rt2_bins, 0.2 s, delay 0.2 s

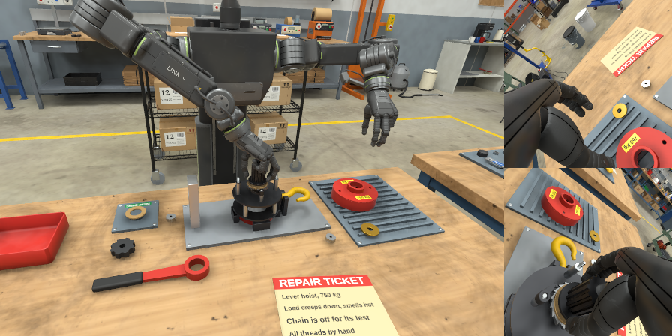R 463 -1 138, 0 -1 -100, 41 91 -1, 44, tips 13 11 104, 20 67 105, 6 67 105, -8 35 52, -18 34 47. L 463 299 223, 0 0 -100, -99 17 0, 60, tips 12 -3 105, 20 -76 105, 5 -76 106, -8 -34 55, -18 -33 50. Base. Camera 1068 -187 508, -84 24 -49, 25 97 4

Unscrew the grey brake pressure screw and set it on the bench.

0 128 127 128 127 126 53 115 128 128 128 128 128 128 128 128 128 128 128 130 128 128 129 128 127 128 128 128 128 63 128 128 128 128 128 128 128 128 128 128 128 128 128 128 128 128 128 128
